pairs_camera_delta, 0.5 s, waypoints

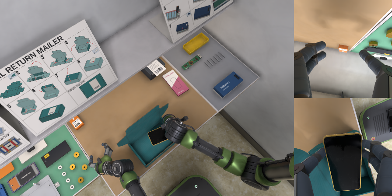R 128 162 1165, 15 37 92, 38 84 -40, 68, tips 0 -41 145, 12 43 146, -12 43 147. L -252 279 1170, -41 -31 86, -76 64 -13, 69, tips 0 43 146, 12 -43 147, -12 -43 147. Base. Camera 2052, -4 -41 -91

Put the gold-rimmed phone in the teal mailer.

R: position x=-59 y=+40 z=+46 rotation rx=-0.4 ry=-5.5 rz=-15.8 grip=-14 thumb thumb_x=+0 thumb_y=+28 thumb_z=-6 index index_x=+0 index_y=-25 index_z=-4 middle middle_x=+0 middle_y=-24 middle_z=-4 | L: position x=+0 y=+0 z=+0 grip=-1 thumb thumb_x=+0 thumb_y=+0 thumb_z=+0 index index_x=+0 index_y=+1 index_z=+0 middle middle_x=+0 middle_y=+0 middle_z=+0 | base forward=+0 left=+0 turn_left=+0.0
